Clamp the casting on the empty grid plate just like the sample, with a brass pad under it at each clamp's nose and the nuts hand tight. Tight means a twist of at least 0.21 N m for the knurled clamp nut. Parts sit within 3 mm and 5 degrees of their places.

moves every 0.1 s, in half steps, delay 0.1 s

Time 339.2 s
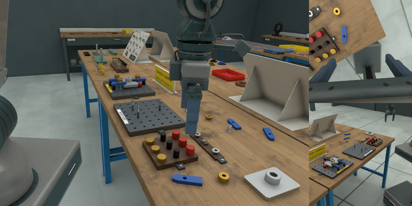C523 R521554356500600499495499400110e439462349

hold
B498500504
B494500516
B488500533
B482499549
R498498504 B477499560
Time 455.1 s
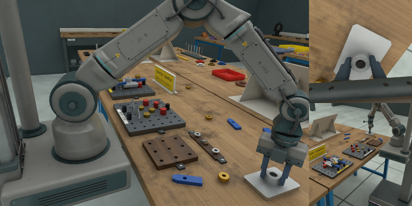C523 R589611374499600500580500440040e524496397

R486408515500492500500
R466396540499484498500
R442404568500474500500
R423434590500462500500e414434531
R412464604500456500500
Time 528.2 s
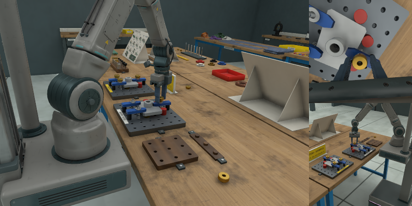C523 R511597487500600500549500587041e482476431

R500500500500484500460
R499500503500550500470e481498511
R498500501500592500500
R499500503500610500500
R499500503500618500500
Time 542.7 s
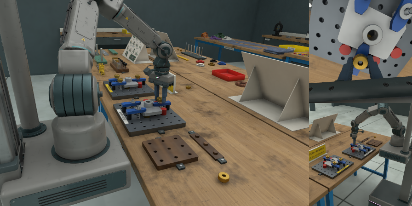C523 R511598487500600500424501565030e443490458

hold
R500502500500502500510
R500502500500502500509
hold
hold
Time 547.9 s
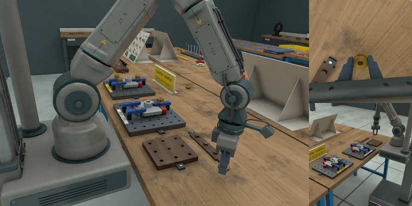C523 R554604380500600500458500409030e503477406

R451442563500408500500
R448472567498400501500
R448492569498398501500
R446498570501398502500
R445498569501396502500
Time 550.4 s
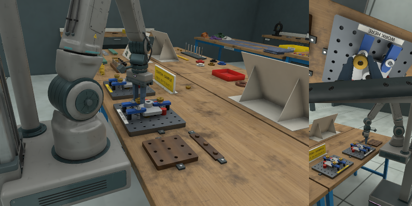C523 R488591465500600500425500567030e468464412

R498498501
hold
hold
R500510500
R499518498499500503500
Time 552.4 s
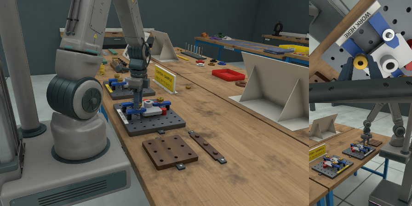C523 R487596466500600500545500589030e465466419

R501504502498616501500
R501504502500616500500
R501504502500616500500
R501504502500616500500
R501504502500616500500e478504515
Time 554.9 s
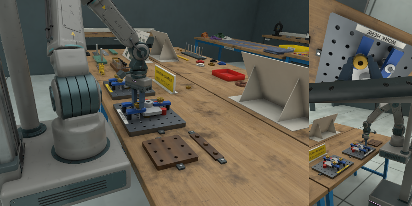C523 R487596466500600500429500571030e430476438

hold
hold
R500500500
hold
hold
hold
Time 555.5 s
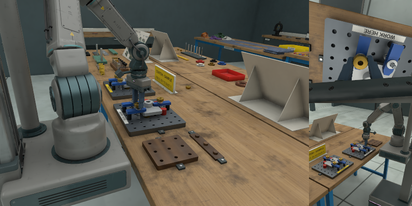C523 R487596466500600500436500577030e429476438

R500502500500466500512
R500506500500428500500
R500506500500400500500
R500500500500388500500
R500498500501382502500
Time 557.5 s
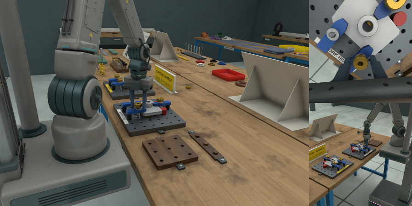C523 R487597466500600499598500479042e460466422

R500500500502382499500
R500500500500382500500
R500500500500382500500
R500500500500382500500e514498497
R500500500500392500500
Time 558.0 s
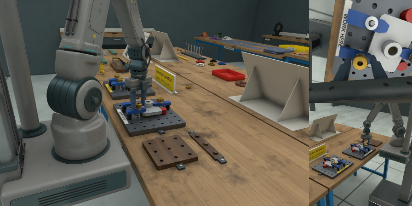C523 R487597466500600500564500576042e465466420

R500500500500416500460
R500500500500482500460
R499500498500550500466
R500500500500594500500
R500500500500610500500
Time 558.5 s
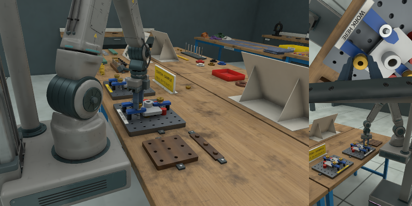C523 R487597466500600499548501588030e467466420

R500500500500616500500
R500500500500616500500
R501500502500616500500
R501500502500616500500e475502512
R501500502500616500500
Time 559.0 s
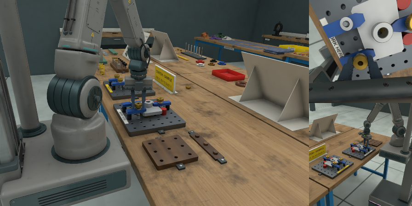C523 R487597466500600500600500502030e462466421

R501500502498616501500
R501500502498618501500
R501500502500618500500
R501500502500616500500
R503500501500616500500
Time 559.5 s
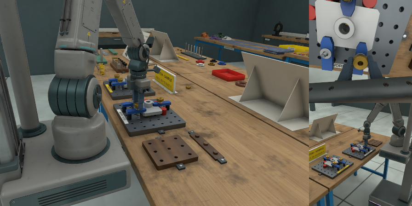C523 R487597466500600500550500413030e456466424

R503500501500616500500e472506516
R503500501500616500500
R502500499498616501500
R502500499498616501500
R502500499498616501500
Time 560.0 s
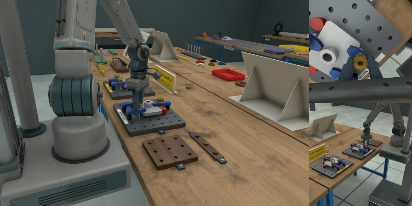C523 R487597466499600500449500414030e450468428

R502502499497616499500
R502502499497616499500e458516527
R502502499498616501500
R502502499498616501500
R501502497498614501500
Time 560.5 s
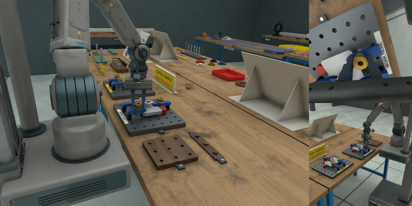C523 R487597466500600500400500502030e441471433

R499502498498604501500
R499502498498588501500
R499502498498554501500e474518519
hold
hold
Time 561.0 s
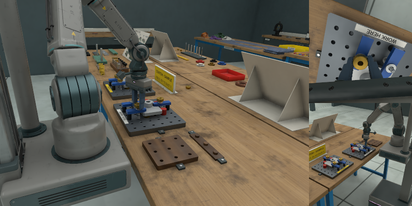C523 R487597466500600500427500569030e431475438

hold
R499502498500464500512
R499502498500426500500
R502500499501400502500
R502498499501390502500
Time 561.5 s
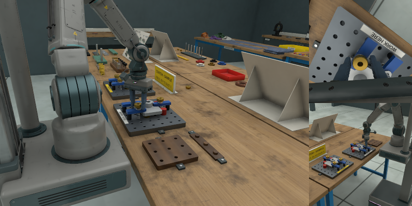C523 R487597466500600500409500540042e434474437

R500498500500386500500
R500498500502384499500
R500500500502382499500
R502500499502384499500
R500500500500384500500
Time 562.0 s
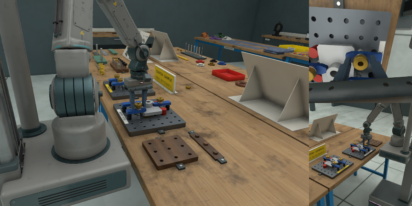C523 R487597466500600500427500432042e447468429

R500498500500384500500
R500500500500384500500e523494487
R500500500500384500500
R500500500500384500500
R500498500501384502500
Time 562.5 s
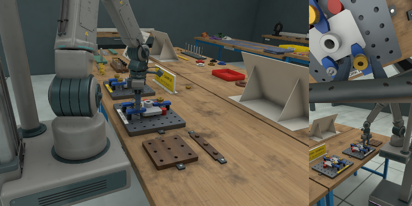C523 R487597466500600500513500401042e453467426

R500498500501384502500
R500500500502384499500
R500500500502384499500
R502500499500384500500
R502500499500384500500
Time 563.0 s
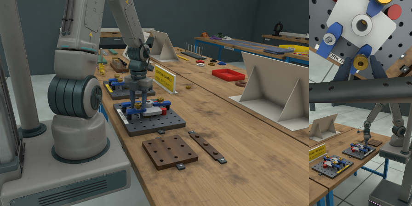C523 R487597466500600500593500464042e459466423

R500500500500384500500e513500495
R500500500502384499500
R500500500502384499500
R502500499500384500500
R500498500500386500500
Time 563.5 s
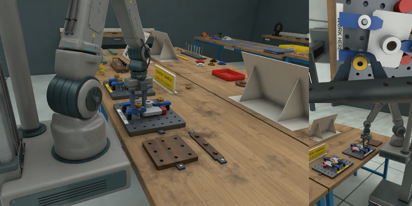C523 R487597466500600500570500571042e465466420

R500498500500396500500
R500500500500418500460
R500500500500482500460
R500500500500550500466
R500500500500592500500
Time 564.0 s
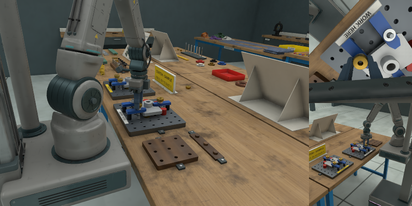C523 R487597466500600499531501595030e468466419

R500500500500610500500
R501500502500616500500e475500512
R501500502500616500500
R501500502500616500500
R501500502500616500500
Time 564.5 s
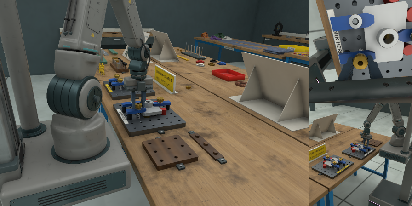C523 R487597466500600500597500525030e463466421

R501500502498616501500
R501500502498618501500
R501500502500618500500
R501500502500616500500
R503502501500616500500e475504517
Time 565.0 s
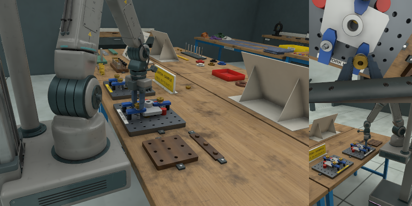C523 R487597466500600500569500427030e458466424

R503502501500616500500
R503502501498616501500
R503502501498616501500
R503502501500616500500
R503502501499616498500e466510517
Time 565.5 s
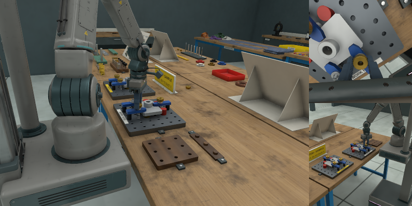C523 R487597466499600500471499404030e452467427

R503502501497616499500
R502502499498616501500
R502502499500616500500
R502502499498618501500e458516527
R502502499497618499500
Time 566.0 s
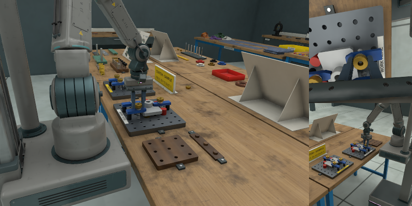C523 R487597466499600500402499479030e444470431

R502502499497614499500
R502502499498604501500
R500502500498588501500
R500502500498552501500
R500502500500520500500
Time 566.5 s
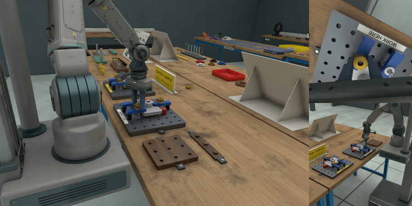C523 R487597466500600500424500565030e433475438

hold
hold
R500502500500464500512
R500502500500426500500
R502502499500400500500
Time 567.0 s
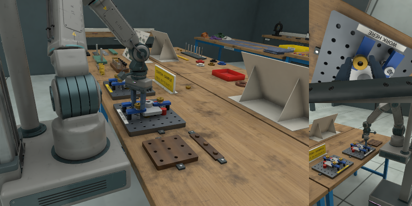C523 R487597466500600500416500554042e433475438

R502500499502388499500
R500498500503384501500
R500498500500384500500
R500498500500384500500
R500500500502384499500
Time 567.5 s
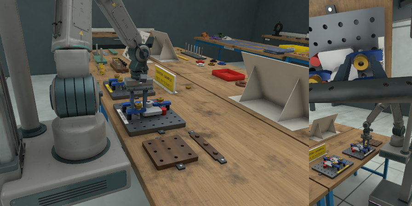C523 R487597466500600499410500457042e444470432

R502500499503384501500
R500500500500384500500e525492488
R500498500500384500500
R500498500500384500500
R502500499502386499500
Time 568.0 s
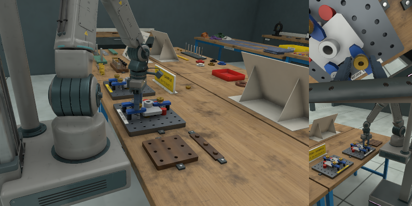C523 R487597466500600500494500400042e452468427

R500500500500386500500
R497500499500384500500
R500500500500384500500
R502500499500384500500
R500500500500384500500e516498491
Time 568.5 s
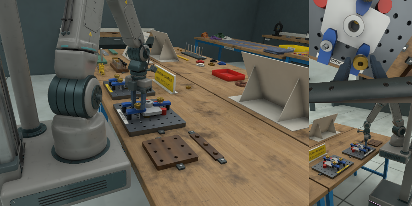C523 R487597466500600500584500446042e458467424

R500500500501384502500
R499500498500384500500
R502498499502384499500
R500498500502384499500
R500500500500384500500
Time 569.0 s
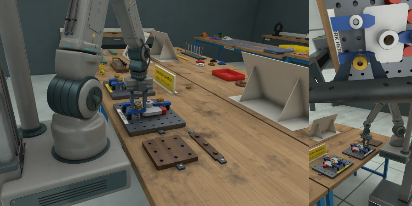C523 R487597466500600500588500547042e464466421

R500500500500386500500
R500500500500396500500
R499500498500420500460
R500500500500484500460e497500502
R500500500500550500470
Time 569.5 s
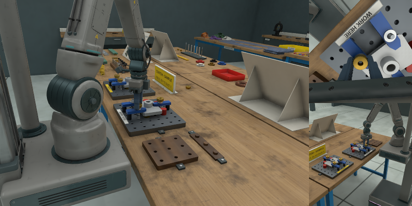C523 R487597466500600499522501598030e468466419

R500500500500592500500
R500500500500610500500
R501500502500616500500
R501500502500618500500
R501500502500616500500
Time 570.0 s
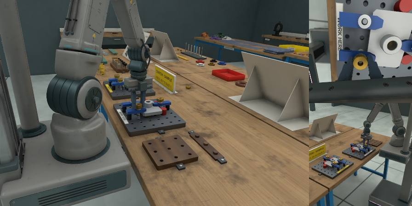C523 R487597466500600500589500545030e464466421

R501500502500616500500
R501500502498616501500e476502514
R501500502498616501500
R501500502500616500500
R501502502500616500500
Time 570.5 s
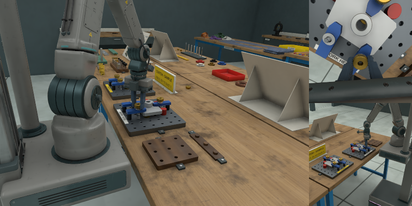C523 R487597466499600499583500444030e459467424

R503502501500616500500
R503502501500616500500
R503502501500618500500e471506517
R503502501498618501500
R503502501498616501500
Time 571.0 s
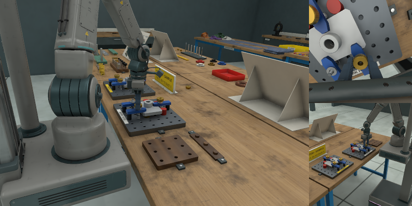C523 R487597466499600500491500400030e453467426

R503502501497616499500
R502502499497616499500
R502502499498616501500
R502502499498616501500e459514526
R502502499498616501500
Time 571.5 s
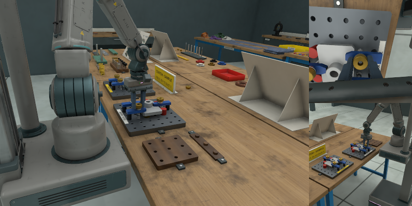C523 R487597466500600500409500459030e446469430

R502502499498616501500
R502502499498614501500
R502502499498604501500
R500502500498588501500
R500502500498554501500
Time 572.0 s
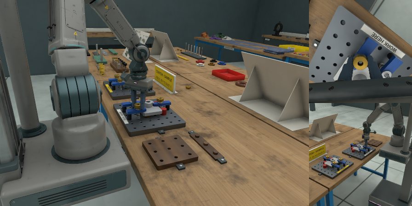C523 R487597466500600500416500554030e435474437

hold
R500502500500504500500
R500502500500500500500
R500502500500494500512
R500502500500464500500
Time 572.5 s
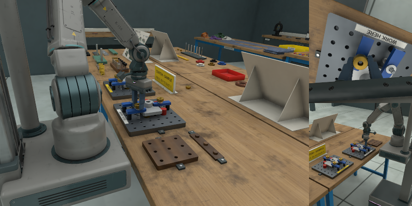C523 R487597466500600500426500567030e432476438

R502502499500428500500
R502500499500402500500
R500500500502388499500
R500498500503384501500
R499498498500382500500
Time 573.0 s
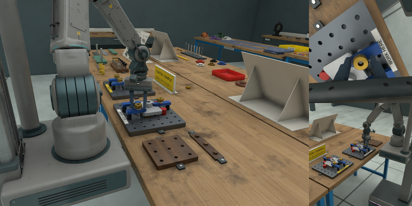C523 R487598466500600500400500497042e440472434

R500498500500382500500e531488482
R500500500502382499500
R500500500503384501500
R502500499500384500500
R500500500500382500500
